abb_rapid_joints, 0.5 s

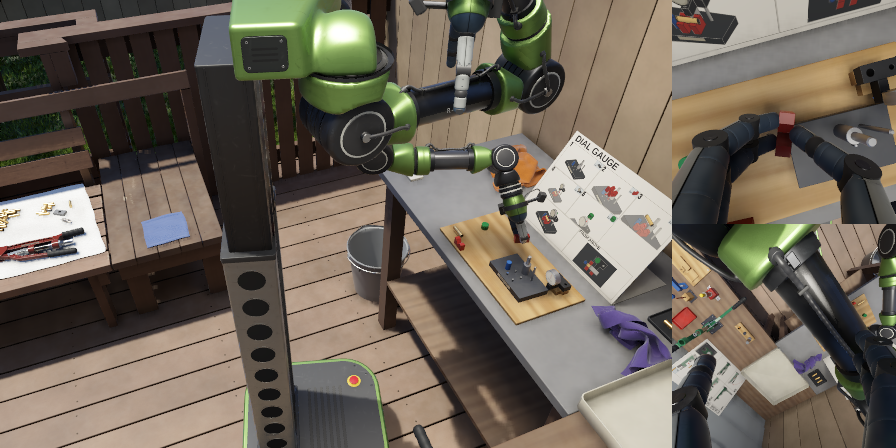R joints -22 81 135 36 114 -31, 263 -212 1601, 2 0 -100, 23 97 0, 126, tips 0 -75 146, 12 74 147, -12 74 147. L joints -4 12 78 42 -74 76, 613 112 943, 35 -3 -94, -7 -100 1, 9, tips 0 14 144, 12 -12 146, -12 -12 146. Torso joints 808. Base. Camera 5 -1002 2017, 6 75 -66, 100 -9 -1
T_ROB_R: MoveAbsJ [-21.9,80.7,135.4,35.5,114.2,-30.6], vmax, fine, tool0;
T_ROB_R: g_MoveTo 126.1;
T_ROB_R: Set_thumb [0.0,-74.8,145.6];
T_ROB_R: Set_index [11.5,73.6,146.7];
T_ROB_R: Set_middle [-11.5,73.6,146.7];
T_ROB_L: MoveAbsJ [-4.0,12.2,77.8,42.4,-74.5,76.5], vmax, fine, tool0;
T_ROB_L: g_MoveTo 8.7;
T_ROB_L: Set_thumb [0.0,13.8,144.2];
T_ROB_L: Set_index [11.5,-11.9,146.0];
T_ROB_L: Set_middle [-11.5,-12.2,146.2];
Set_torso [807.5];
Set_base [0.0,0.0,0.0];

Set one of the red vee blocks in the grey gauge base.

T_ROB_R: MoveAbsJ [-21.6,80.5,135.3,35.8,114.6,-30.5], vmax, fine, tool0;
T_ROB_L: MoveAbsJ [-18.6,5.4,85.7,32.9,-58.3,104.1], vmax, fine, tool0;
T_ROB_L: g_MoveTo 0.0;
T_ROB_L: Set_thumb [0.0,2.7,139.3];
T_ROB_L: Set_index [11.5,-3.7,142.7];
T_ROB_L: Set_middle [-11.5,-3.8,142.7];
